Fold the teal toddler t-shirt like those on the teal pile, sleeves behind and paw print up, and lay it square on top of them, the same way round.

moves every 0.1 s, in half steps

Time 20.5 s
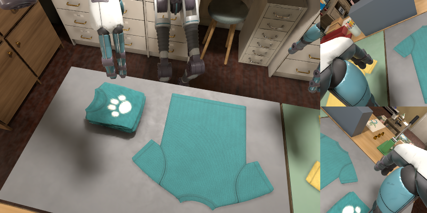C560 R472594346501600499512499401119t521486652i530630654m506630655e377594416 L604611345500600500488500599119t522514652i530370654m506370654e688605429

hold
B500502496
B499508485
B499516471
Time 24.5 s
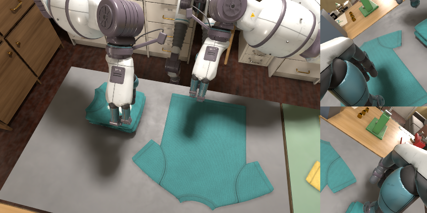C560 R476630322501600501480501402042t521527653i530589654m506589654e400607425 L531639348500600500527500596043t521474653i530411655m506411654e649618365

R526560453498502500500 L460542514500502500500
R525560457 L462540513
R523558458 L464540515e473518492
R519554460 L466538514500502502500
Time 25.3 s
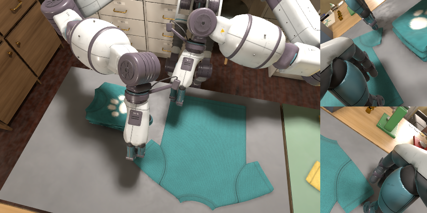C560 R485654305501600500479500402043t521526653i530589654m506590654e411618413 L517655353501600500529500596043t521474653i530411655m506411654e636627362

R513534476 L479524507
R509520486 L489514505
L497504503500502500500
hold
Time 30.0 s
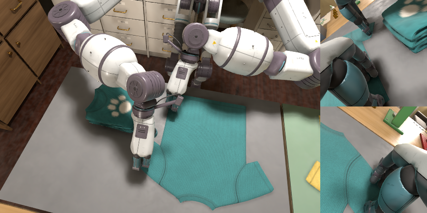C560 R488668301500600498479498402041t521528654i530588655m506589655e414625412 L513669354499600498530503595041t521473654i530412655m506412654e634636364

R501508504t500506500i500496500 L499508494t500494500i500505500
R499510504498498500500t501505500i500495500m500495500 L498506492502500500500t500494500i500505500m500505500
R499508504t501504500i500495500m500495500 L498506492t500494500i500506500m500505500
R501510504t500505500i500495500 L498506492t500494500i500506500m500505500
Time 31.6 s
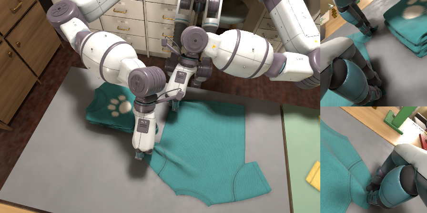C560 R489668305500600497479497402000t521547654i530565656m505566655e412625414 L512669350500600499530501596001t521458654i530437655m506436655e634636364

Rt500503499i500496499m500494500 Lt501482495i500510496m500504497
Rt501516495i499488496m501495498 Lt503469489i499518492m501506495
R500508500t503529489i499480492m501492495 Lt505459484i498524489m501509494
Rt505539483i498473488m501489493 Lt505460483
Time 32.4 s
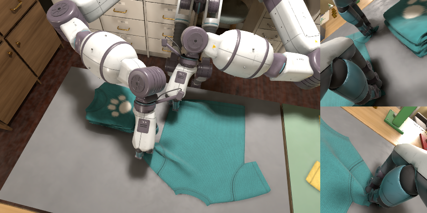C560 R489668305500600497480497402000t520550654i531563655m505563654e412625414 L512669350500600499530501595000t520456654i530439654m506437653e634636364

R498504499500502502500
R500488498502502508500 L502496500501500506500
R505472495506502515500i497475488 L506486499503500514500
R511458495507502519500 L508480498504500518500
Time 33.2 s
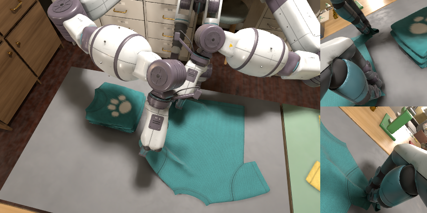C560 R492656304479598503479498402000t520551653i531563655m505564654e420616404 L514662350480598503529503596000t520456654i530439654m506437653e644638368

R525464494505500519500 L516482496504500518500
R529466493505500519500 L516484496504500518500
R531468493504502518500 L518486496505500519500e547504524
R533474492504502518500t506535484 L521486495505500519500
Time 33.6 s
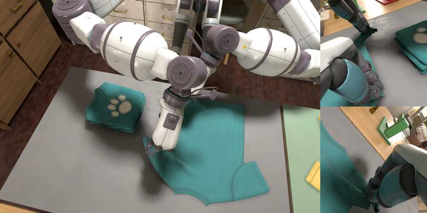C560 R498649302467594506478498402000t520551653i531563655m505564654e429609397 L517659349467594506529504596000t520455654i530440654m506437653e654640373

R537476491505500519500 L521486495505500519500
R539478491505500519500e556454466 L521488495505500519500
R539482493505500519500e555440470 L522492497505500519500
R539484493505500519500e559434471 L522494497503500520500
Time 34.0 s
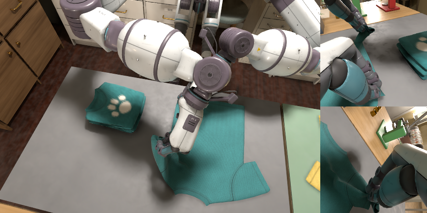C560 R505645301454588509478498402000t520551653i531563655m505564654e440600390 L521656348455589509529505596000t520455654i530440654m506437653e664641379

R541488490504500518500e563438472 L523496494502500518500
R541492490504500518500e564456474 L523498494504500518500
R539496491502500516500e559462480 L523498494504500518500
R525500494500500510500 L514500497503500512500
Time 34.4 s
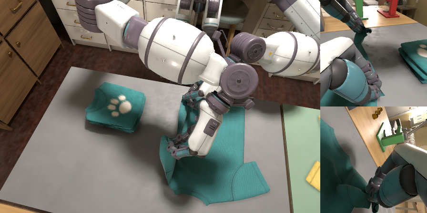C560 R513643299443582511478498402000t520551653i531563655m505564654e453590384 L526655347445583511528506596000t519455654i530440654m506437653e673643387

L506500499501500506500
hold
hold
hold
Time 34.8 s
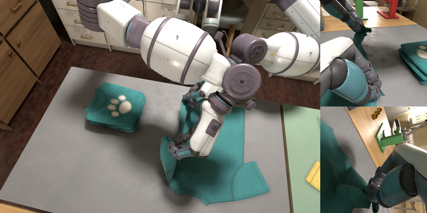C560 R513643299443582511478498402000t520551653i531563655m505564654e455588384 L525655347444582512528506596000t519455654i530440654m506437653e674643388

hold
hold
R500500500
hold
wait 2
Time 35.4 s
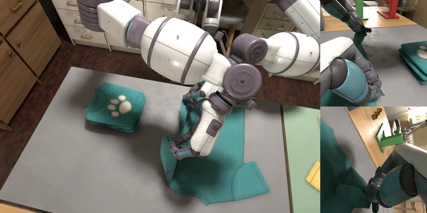C560 R513643299443582511479498402000t520551653i531563655m505564654e455588384 L526655347444582511528506596000t519455654i530440654m506437653e674643388

R519500495501500506500 L510500500501500506500
R538500489502500510500 L518500500503500512500
R551504488503500514500 L526502496504500516500
R549508490503500514500 L524506496502500518500
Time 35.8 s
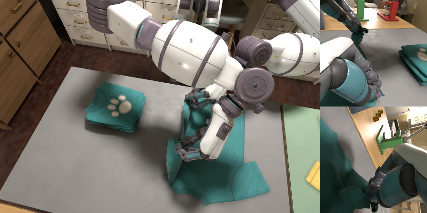C560 R519643297439578512478498402000t520551653i531563655m505564654e464588381 L529655347438578513528506596000t519455654i530440654m506437653e679643392

R543514492503500514500 L521510495504500518500
R539518491503500514500 L519510495504500518500
R539522491503500512500 L518512496504500518500
R537526493501500512500 L518516498504500518500
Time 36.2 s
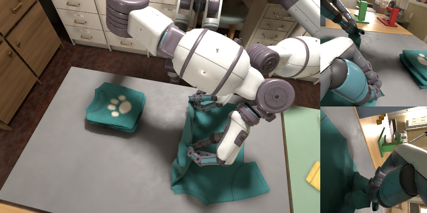C560 R528647295432572514478499402000t520551653i531563655m505564654e477589378 L532657346429569515527507596000t519455654i530440654m506437653e686645400

R534528494501500514500 L518516498504500518500
R532530494503500514500e548536493 L516516496502500516500
R527534493503500512500e543550492 L514518497502500516500
R523538494503500514500e540544497 L512520497504500518500
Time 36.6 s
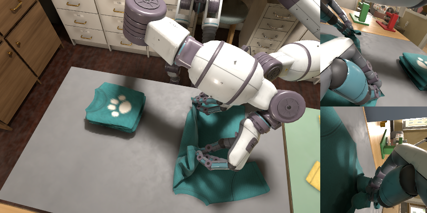C560 R534653294426565516478499402000t520551653i531563655m505564654e488596376 L535660346422560516527509596000t519455654i530440654m506437653e690646406

R519538495501498514500 L509520496504500518500
R516536498501498514500 L508520498504500518500
R510538500503500514500e533540498 L506522501504500518500
R508536498503500512500e525548500 L504520499504498516500
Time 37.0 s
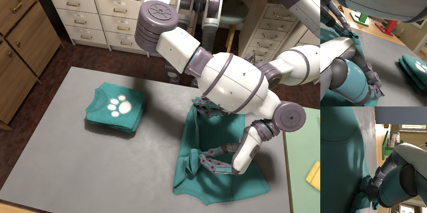C560 R537660293419557517478498402000t520551653i531563655m505564654e496603375 L537663345415549518526509596000t519455654i530440654m506437653e693648411

R502528500e514534499 L502514500
Re504512499 L500504500501500504500
hold
L500500500
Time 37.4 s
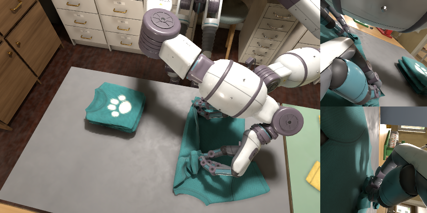C560 R537664293418554517478499402000t520551653i531563655m505564654e498607375 L537665345413545519525509596000t519455654i530440654m506437653e693649412

hold
hold
hold
R498500499 L500502500
hold
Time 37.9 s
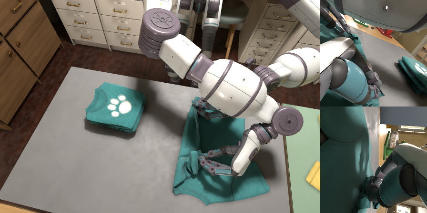C560 R537664293418554517479498402000t520551653i531563655m505564654e497607375 L537665345413545518525509596000t519455654i530440654m506437653e693649412

hold
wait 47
R500500500500500502500
hold
hold
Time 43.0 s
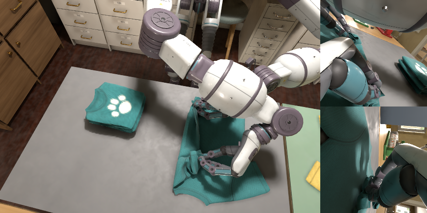C560 R537664293417554517479499402000t520552653i531563655m505564654e498607375 L537665345413545518525509596000t519455654i530440654m506437653e693649413

hold
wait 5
R490490502500500498500 L492494502500500498500
R479480505497500497500 L484488504499500496500
R471474507 L479484505499500496500
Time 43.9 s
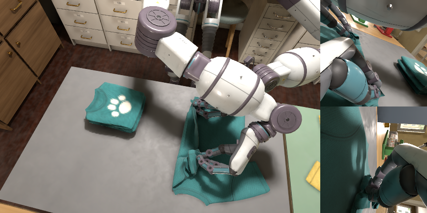C560 R535662294418555516479498402000t520552653i531563655m505564654e494606375 L536664345413546518525509596000t519455654i530440654m506437653e692650412

R471478507500500498500 L477486508499500496500e486506485
R473482507 L479490507499500496500
R470482505500500498500 L481492505499500496500
R470484505e468474504 L481494505
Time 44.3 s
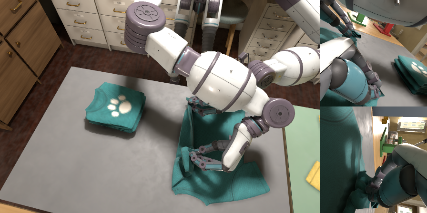C560 R529657295419556515480497402000t520552653i531563655m505564654e487602376 L531662347415549518526509596000t519455654i530440654m506437653e689652409

R470486505500502498500e476462504 L479496505500500498500
R471490507e479456505 L479498507
R469492507e477458506 L479500507
R465494506e475454508 L475502508
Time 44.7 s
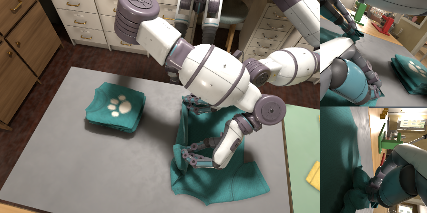C560 R523655297419557516479497402000t520552653i531563655m505564654e481594377 L527662348415550518526509596000t519455654i530440654m506437653e685655406

R461496507e475456508 L471504507
R459494508e465468510 L471506509
R459496510 L473508508
R463498509 L473508508
